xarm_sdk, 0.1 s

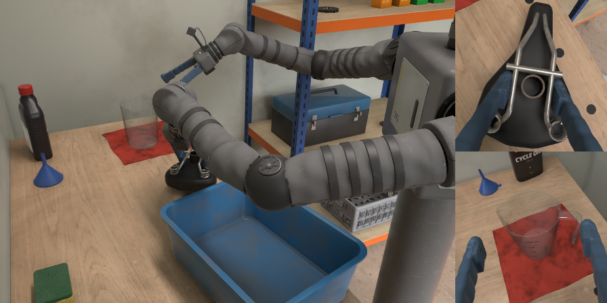R 722 -357 196, 79 28 -54, 34 -94 0, 124. L 602 -97 77, -6 -50 -87, -99 12 0, 46. Camera 419 888 642, 8 -88 -48, -100 -9 0
right.set_servo_cartesian([722.5, -356.5, 196.2, 179.9, -57.4, 19.7])
right.set_gripper_position(847)
left.set_servo_cartesian([601.9, -97.0, 76.5, 179.9, -30.0, -96.7])
left.set_gripper_position(315)

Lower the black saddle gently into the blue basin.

right.set_servo_cartesian([722.4, -356.7, 196.0, 180.1, -57.5, 19.6])
right.set_gripper_position(850)
left.set_servo_cartesian([602.3, -96.9, 127.5, 179.9, -30.1, -96.8])
left.set_gripper_position(250)
